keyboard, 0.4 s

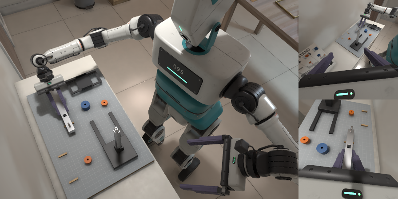R -360 1039 587, 32 78 -54, -86 0 -51, 30. L 163 716 233, -71 67 20, 23 -5 97, 128. Base. Camera 1095, 5 84 54, 100 -6 0

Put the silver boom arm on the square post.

R> d15 r78 s14 x12
